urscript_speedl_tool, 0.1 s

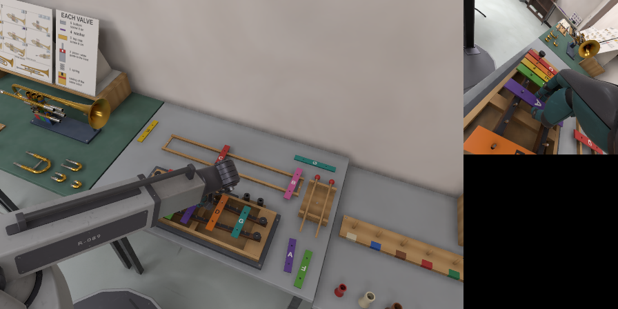R -121 939 583, 0 100 0, -91 0 40, 18, tips 16 29 122, 24 63 123, 6 63 123, -8 28 65, -17 31 57. Base. Camera 1000, 0 76 65, 100 -1 0

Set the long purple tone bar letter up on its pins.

speedl(in_tool([0.000, 0.000, 0.000, 0.00, 0.00, 0.00]), a=5)
rq_move(202)
set_thumb([-0.005, -0.030, 0.005])
set_index([0.005, 0.015, 0.000])
set_middle([-0.001, 0.015, 0.000])
set_ring([-0.003, -0.001, 0.012])
set_little([0.000, 0.000, 0.000])
set_base([0.000, 0.000, 0.00])
